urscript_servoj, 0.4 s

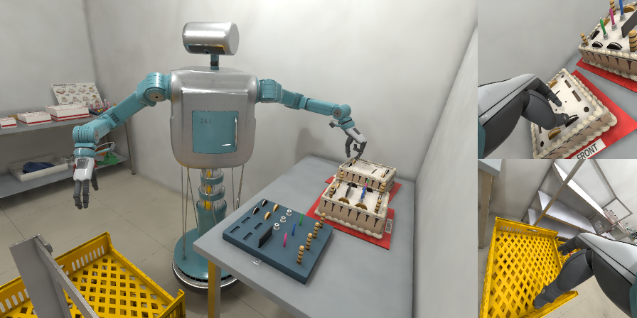R joints -36 45 36 123 54 -57 2, 325 -465 35, 0 0 -100, 100 0 0, 96, tips 15 -12 123, 21 106 124, 4 106 125. L joints 114 136 -108 109 69 -52 12, 206 663 114, 0 0 -100, -81 -58 0, 11, tips 15 -28 124, 15 -64 125, 7 -44 67. Torso joints 316. Base. Camera 1135 -107 506, -90 20 -38, 19 98 5
servoj([-0.6361, 0.7814, 0.6335, 2.1455, 0.9408, -0.9979, 0.0361]) # right
rq_move(0) # right
set_thumb([0.015, -0.012, 0.123]) # right
set_index([0.021, 0.106, 0.124]) # right
set_middle([0.004, 0.106, 0.125]) # right
servoj([1.9899, 2.3816, -1.8792, 1.8956, 1.2045, -0.9120, 0.2143]) # left
rq_move(227) # left
set_thumb([0.015, -0.028, 0.124]) # left
set_index([0.015, -0.064, 0.125]) # left
set_middle([0.007, -0.044, 0.067]) # left
set_torso([0.316])
set_base([0.000, 0.000, 0.0000])

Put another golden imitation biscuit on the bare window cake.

servoj([-0.6336, 0.7812, 0.6276, 2.1414, 0.9380, -0.9951, 0.0354]) # right
servoj([1.9985, 2.2578, -1.8355, 2.1089, 1.0544, -1.0929, 0.5757]) # left
rq_move(230) # left
set_thumb([0.015, -0.030, 0.124]) # left
set_middle([0.007, -0.044, 0.072]) # left
set_torso([0.317])
set_base([0.000, 0.000, -0.0002])
